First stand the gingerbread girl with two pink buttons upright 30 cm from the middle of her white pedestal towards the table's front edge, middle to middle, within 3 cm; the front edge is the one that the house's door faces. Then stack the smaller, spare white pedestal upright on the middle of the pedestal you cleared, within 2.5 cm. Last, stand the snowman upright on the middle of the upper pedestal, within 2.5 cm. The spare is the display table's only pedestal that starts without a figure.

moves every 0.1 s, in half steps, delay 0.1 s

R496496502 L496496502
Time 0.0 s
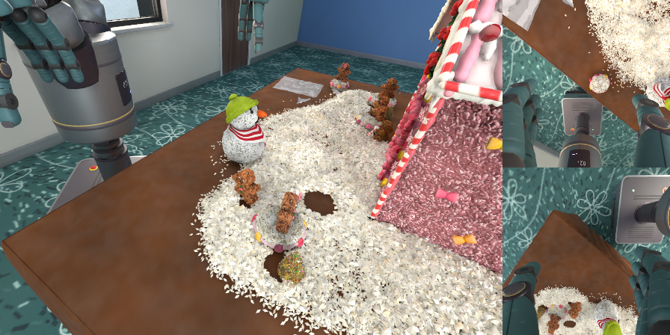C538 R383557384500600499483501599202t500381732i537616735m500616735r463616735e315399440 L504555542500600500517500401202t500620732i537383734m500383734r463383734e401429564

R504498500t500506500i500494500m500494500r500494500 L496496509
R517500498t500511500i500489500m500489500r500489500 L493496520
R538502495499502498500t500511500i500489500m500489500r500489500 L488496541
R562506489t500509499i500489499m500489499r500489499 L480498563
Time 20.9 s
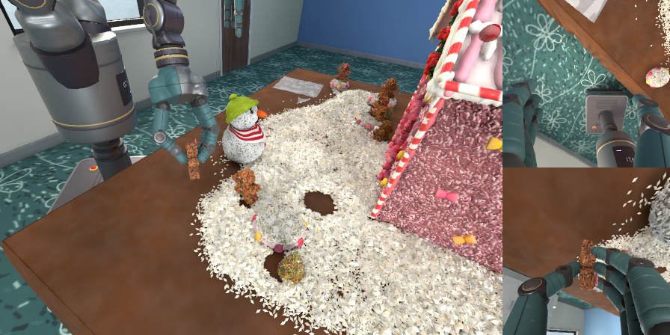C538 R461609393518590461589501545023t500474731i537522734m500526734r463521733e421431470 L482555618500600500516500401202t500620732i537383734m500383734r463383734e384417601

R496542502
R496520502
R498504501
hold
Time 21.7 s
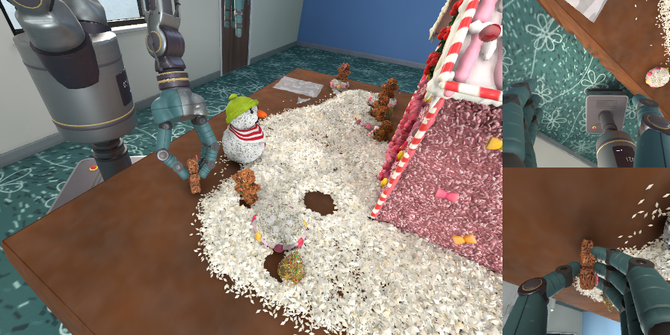C538 R461618393519591462589500545023t500474731i537522734m500525734r463521733e424436466 L482555618500600500516500401202t500620732i537383734m500383734r463383734e383417601

R500496500
hold
hold
hold
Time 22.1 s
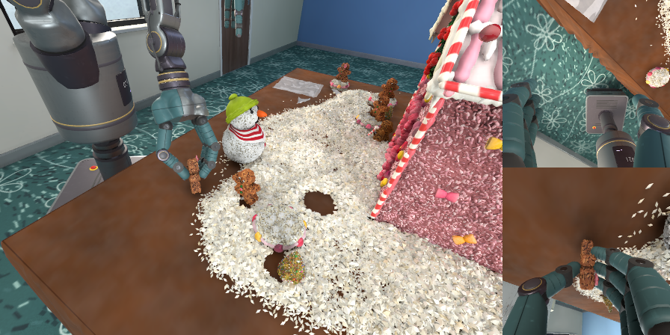C538 R461618393519591462589500545023t500474731i537522734m500525734r463521733e425436466 L482555618500600500517500401202t500620732i537383734m500383734r463383734e383417601

R497502499
R497508499
R498510501
R499506503
R498502501
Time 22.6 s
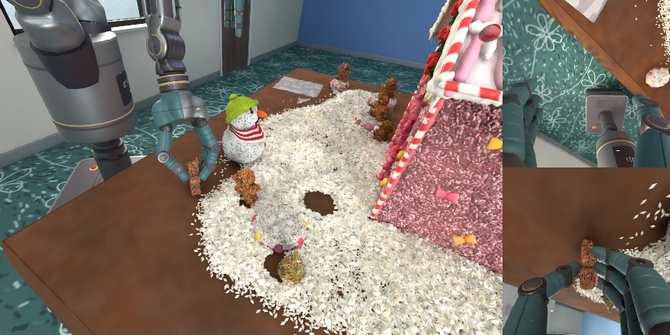C538 R461620393519591462589500545023t500474731i537522734m500525734r463521733e426437466 L482555618500600500516500401202t500620732i537383734m500383734r463383734e383417601

R498500501t500504499m500495499
R498500501t500501500i500499500m500499500
Rt500499500i500501500m500501500r500501500
Rt500498500i500502500m500502500r500502500
Rt500498500i500503500m500502500r500503500
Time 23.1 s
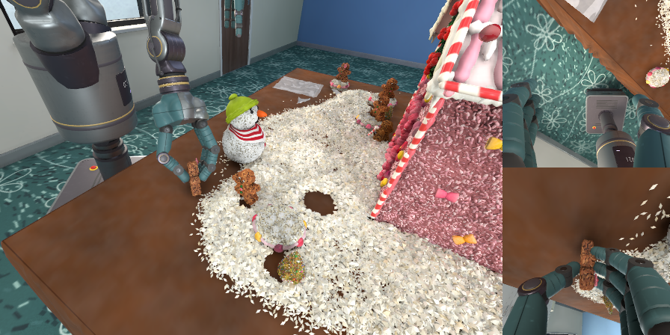C538 R461621393519591462589500545025t500472732i537522734m500526734r463521733e426438465 L482555618500600500516500401202t500620732i537383734m500383734r463383734e384417601

Rt500497500i500504500m500503500r500504500
Rt500494500i500508500m500506500r500507500
Rt500487500i500513500m500511500r500513501
Rt500484500i500517500m500515500r500517501
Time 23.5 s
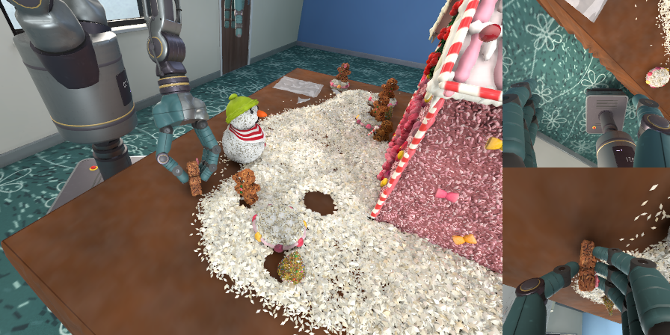C538 R461621393519591462589500545033t500469732i537528734m500530734r463527733e426438465 L482555618500600500517500401202t500620732i537383734m500383734r463383734e384417601

Rt500487500i500514501r500515501
hold
hold
hold
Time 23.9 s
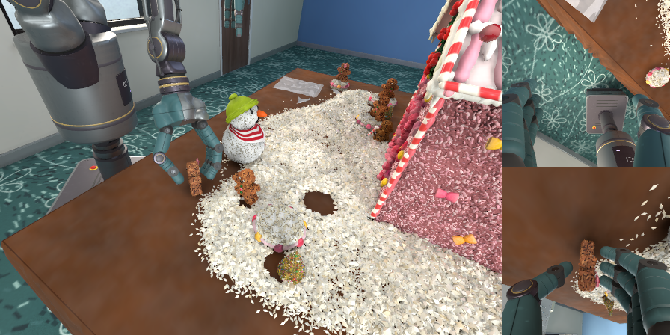C538 R461621393519591462589500545061t500454732i537543735m500544734r463543735e426438465 L482555618500600500517500401202t500620732i537383734m500383734r463383734e383417601

hold
R496486505
R492470511
R486444524
R480424534t500497500i500503500m500503500r500503500 L496496502
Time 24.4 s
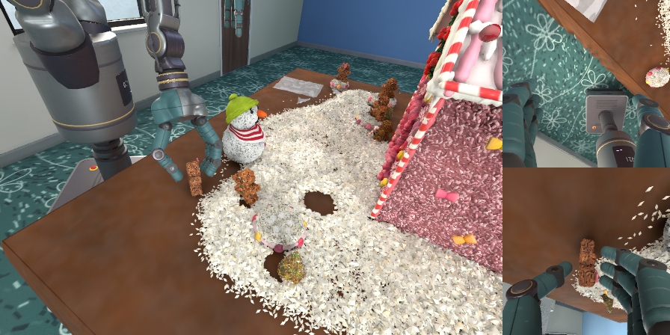C538 R460615395519591462589500545062t500454732i537543735m500544734r463543735e422433468 L482555618499600500517500401202t500620732i537383734m500383734r463383734e383417601

R477414545501498502500t500492500i500509500m500508500r500509500
R476414552499494503500t500486500i500514500m500513500r500514500
R470428566500486504500t500483500i500517500m500517500r500517500
R466444583502478508500t500481500i500518500m500518500r500518500
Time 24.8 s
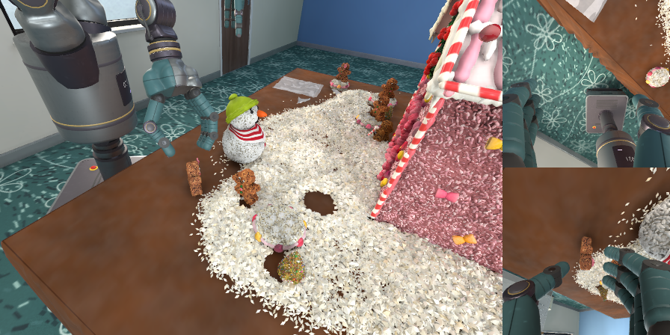C538 R456600404521591464587499549079t500445732i537553735m500553734r463553735e411421475 L482555618499600500517500401202t500620732i537383734m500383734r463383734e384417601

R462466594501472511500t500480500i500519500m500519500r500518500
R463484598501470511500t500480500i500519500m500519500r500519500
R463496603501470511500t500480500i500519500m500519500r500519500
R466498605503468510500t500485500i500514500m500514500r500514500
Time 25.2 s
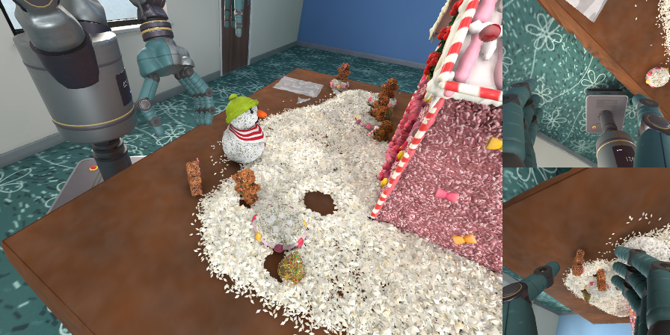C538 R448594427523593471573504568130t500420732i537579735m500579735r463579735e395411486 L482555618499600500517500401202t500620732i537383734m500383734r463383734e384417601

R475498607504468511500
R483498607504468511500
R501500609506468511500
R514500609506466511500
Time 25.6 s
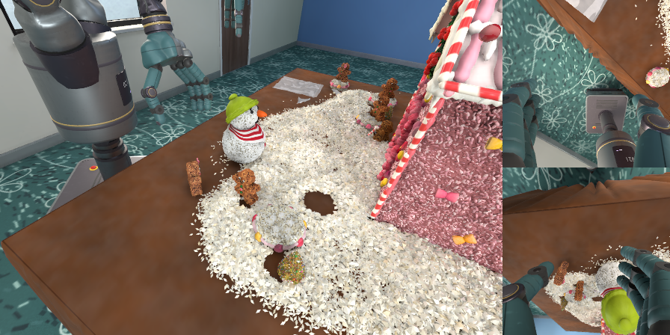C538 R445594450522595478555507583146t500412732i537586735m500586735r463586735e389408494 L482555618500600500517500401202t500620732i537383734m500383734r463383734e384417601

R527500604506466511500
R537498601506466511500e507504501
R548498599508466510500e516506491
R556498597509466509500
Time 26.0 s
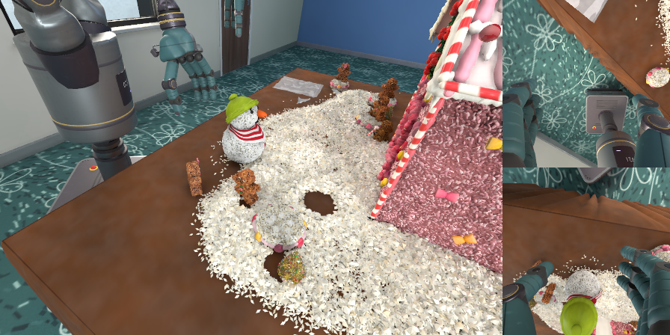C538 R451594469520597483536509593147t500411732i537586735m500586735r463586735e388408498 L482555618500600500516500401202t500620732i537383734m500383734r463383734e384417601

R560500593509468509500
R563498586509468509500
R568498586508466507500
R569500585508466507500
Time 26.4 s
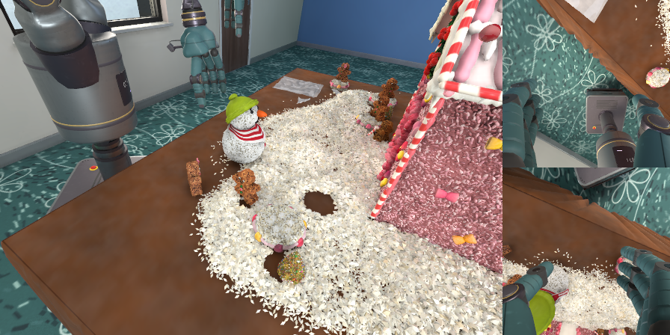C538 R466595491515598491509507599147t500411732i537586735m500586735r463586735e395412497 L482555618500600500517500401202t500620732i537383734m500383734r463383734e383417601

R569504585508466507500
R569508585508468507500e560540485
R569514585508468507500e565548494
R568522583508470507500e569554497
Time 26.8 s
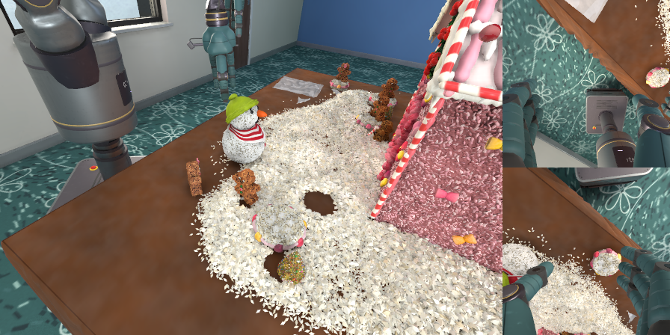C538 R480597509509600497485504599147t500411732i537586735m500586735r463586735e406420497 L482555618500600500516500401202t500620732i537383734m500383734r463383734e383417601

R560534572509476504500e568560504
R548546558507484501500e560560510
R529544536505492497500
R513534516
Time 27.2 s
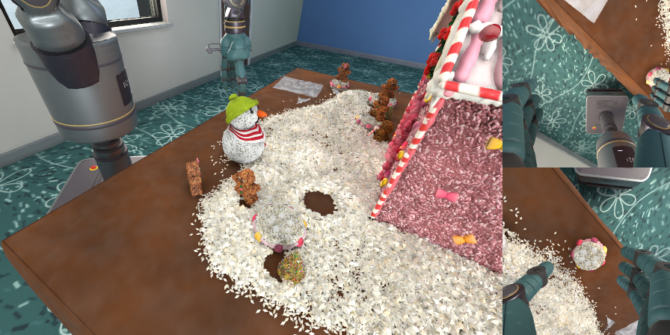C538 R490606522505600500473502596147t500411732i537586735m500586735r463586735e417431501 L482555618500600500516500401202t500620732i537383734m500383734r463383734e383417601

R504516503
R499504498504498498500
hold
R499498498502500499500
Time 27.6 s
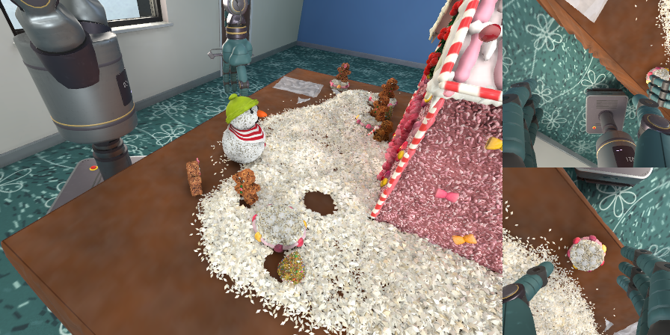C538 R491608522506600501472500596147t500411732i537586735m500586735r463586735e419432500 L482555618500600500517500401202t500620732i537383734m500383734r463383734e383417601

Rt500504500i500499500m500498500r500499500
R498506501t500507500i500494500m500492500r500493500
R498516501i500490500m500490500r500490500
R500536500t500503500m500495500r500496500
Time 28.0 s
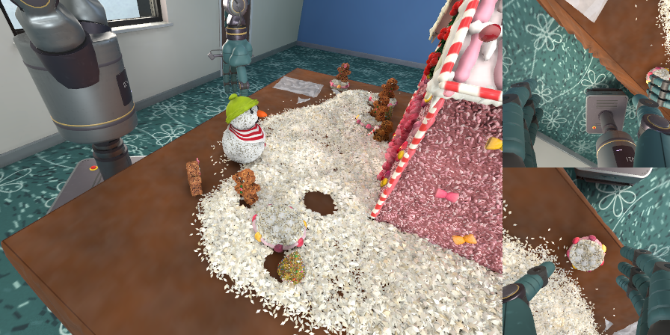C538 R491610523507600502472500596136t500416732i537582735m500580735r463581735e420434500 L482555618500600500516500401202t500620732i537383734m500383734r463383734e383417601

R504554500i500496500m500496500r500496500
R503560501i500498500r500498500
R503554501t500502500r500497500
R500540500t500504500
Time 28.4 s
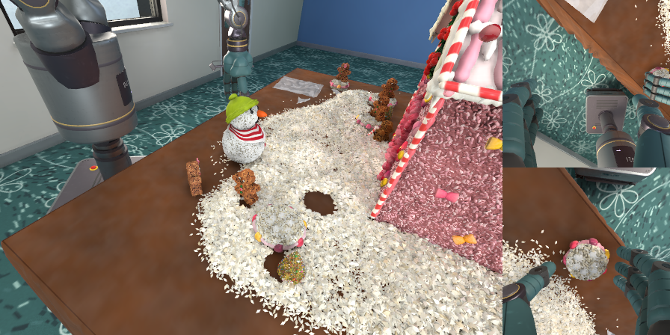C538 R492622523506600502472500596132t500417732i537577735m500577735r463577735e426442503 L482555618500600500516500401202t500620732i537383734m500383734r463383734e383417601

R497526499t500502500m500499500r500499500
R499508498t500505500i500498500m500497500r500498500
R499500498t500500499i500501500m500499500r500501500
Rt500503500i500499500m500499500r500499500
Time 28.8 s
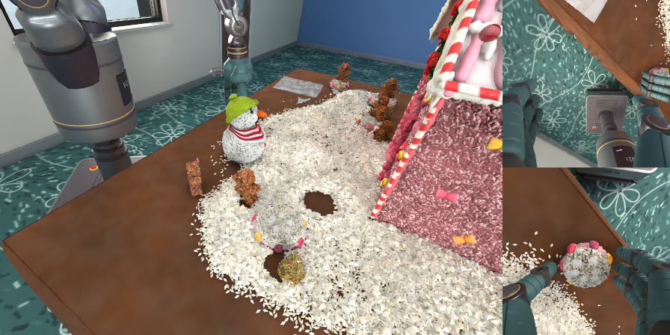C538 R492626523507600502472500596126t500420732i537576735m500575735r463576735e428444503 L482555618500600500516500401202t500620732i537383734m500383734r463383734e383417601

Rt500501500m500498500r500499500
Rt500506500i500493500m500493500r500493500
Rt500512500i500489500m500488500r500488500
Ri500489500m500488500r500488500
Rt500509500i500489500m500488500r500488500
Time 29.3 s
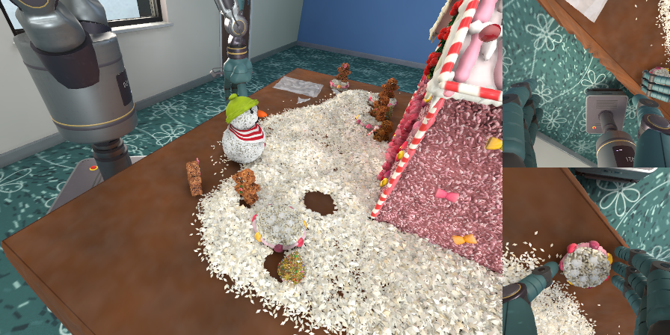C538 R492626523507600502472500596112t500427732i537569735m500567735r463568735e428444503 L482555618500600500516500401202t500620732i537383734m500383734r463383734e383417601

Rt500497500i500488500m500488500r500488500
Ri500501500m500501500r500488500
Rt500503500i500501500m500501500r500501500
Rt500510499i500501499m500501499
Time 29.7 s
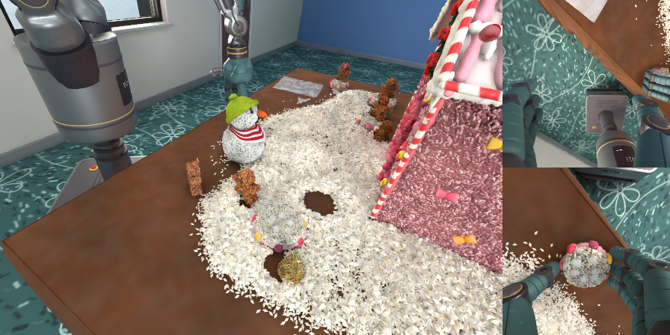C538 R492626523507600502472500596106t500426732i537562735m500560735r463557735e428444503 L482555618500600500517500401202t500620732i537383734m500383734r463383734e383417601

Rt500513499i500498499m500497499r500504499
Rr500500499
Rt500508500i500496500m500495500r500496500
Ri500495500r500495500
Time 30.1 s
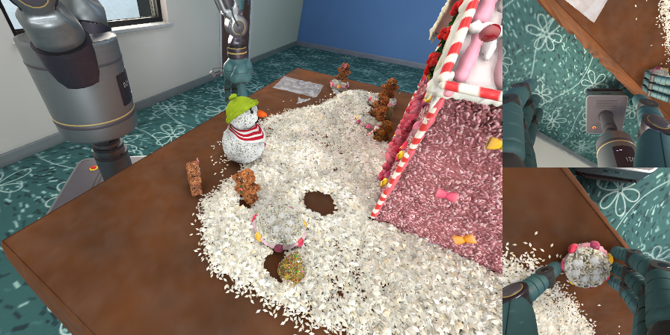C538 R492627523507600502472500596100t500432732i537563735m500560734r463561735e428445503 L482555618500600500516500401202t500620732i537383734m500383734r463383734e383417601

Rt500507500i500494500
Rm500495500
hold
hold
Rt500508500m500495500r500496500
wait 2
R498484496
R498468496
R497442499t500508499i500496499m500495499r500495499e478470498
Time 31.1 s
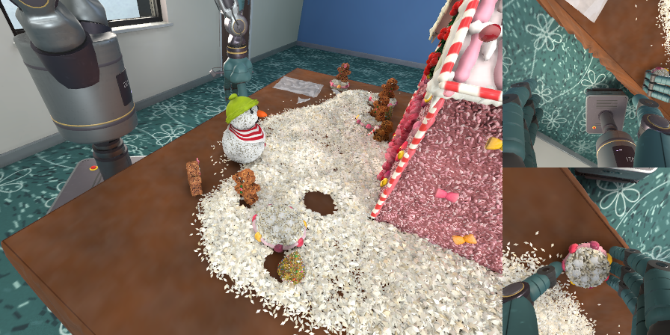C538 R492625523507600502472500596098t500434732i537562735m500559735r463560735e428444503 L482555618500600500516500401202t500620732i537383734m500383734r463383734e383417601

R497420499
R496400497500502500500
R492392490
R480396472499504503500
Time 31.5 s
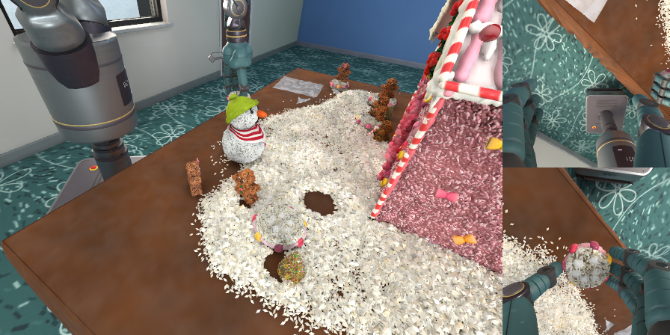C538 R492605522508600502473500596096t500434732i537561734m500558734r463559734e417430498 L482555618499600500516500401202t500620732i537383734m500383734r463383734e383417601

R467408452499506503500
R453434430499508503500e455450459
R444460414498510501500e460460456
R437482407499510503500t500508500i500496500m500495500r500495500e469470451
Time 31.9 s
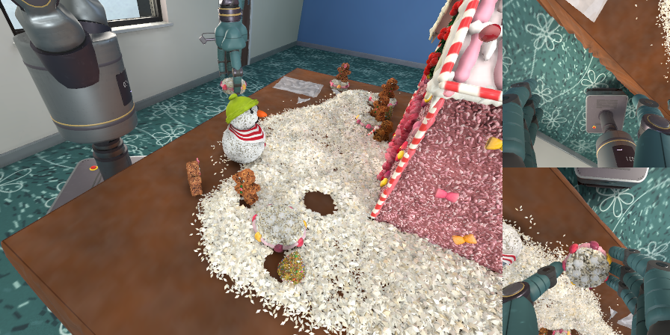C538 R483591509508600502478500598095t500435732i537560734m500558734r463558734e406418488 L482555618499600500516500401202t500620732i537383734m500383734r463383734e384417601

R435494403499510503500e475478450
R437498402499508503500e479482452
R436498405499508503500
R436496405497510504500
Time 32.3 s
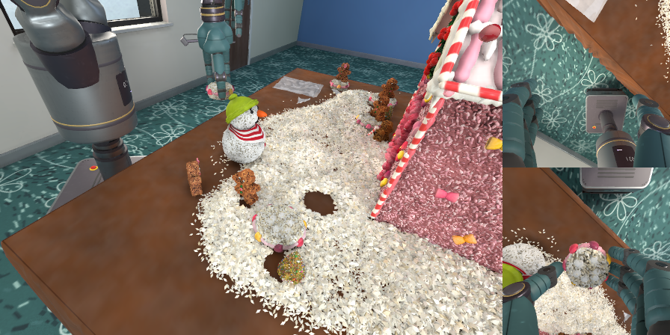C538 R472591491508600502483499599094t500435732i537559734m500558735r463558735e400413479 L482555618499600500516500401202t500620732i537383734m500383734r463383734e384417601

R436496405497510504500
R437498407498508501500
R438498404498508501500
R443498401497510504500
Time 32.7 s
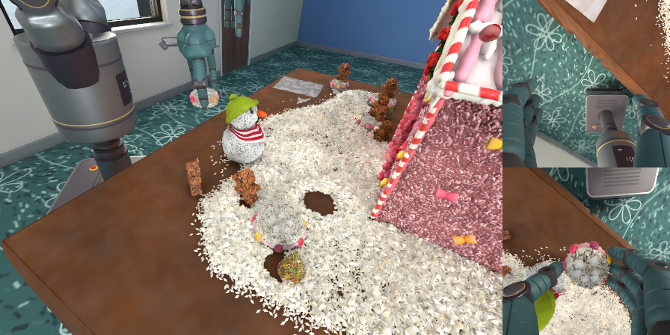C538 R457591469509600502490499599093t500436732i537559734m500557735r463558735e390408463 L482555618499600500516500401202t500620732i537383734m500383734r463383734e384417601

R449496398497510504500t500508499i500496500m500495499r500495499
R458496398497510504500
R466496393498510501500
R479496391498508501500e494506460
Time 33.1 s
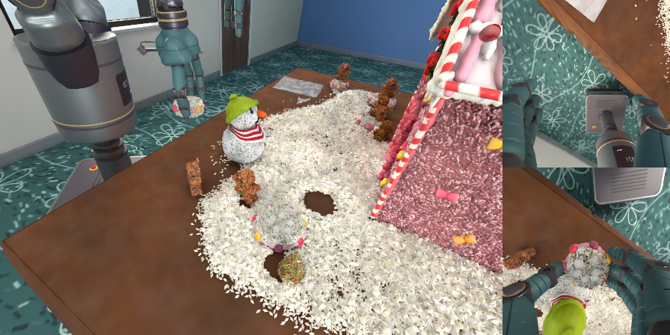C538 R449591450508600501496499600092t500436732i537558735m500557734r463557734e385407453 L482555618499600500516500401202t500620732i537383734m500383734r463383734e384417601

R490498389496508502500e502510467
R507496391496510502500e512516468
R518496392496510502500e520520471
R534494395497510499500e531524474
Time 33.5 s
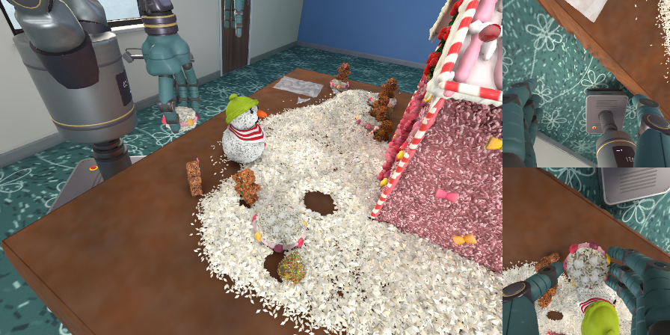C538 R449591424507600501503499600092t500436732i537558735m500556734r463557734e383410441 L482555618500600500516500401202t500620732i537383734m500383734r463383734e384417601

R544496398497510499500e539528476
R558496407497508499500e546534479
R566496412497508499500e550538484
R574494418496508497500
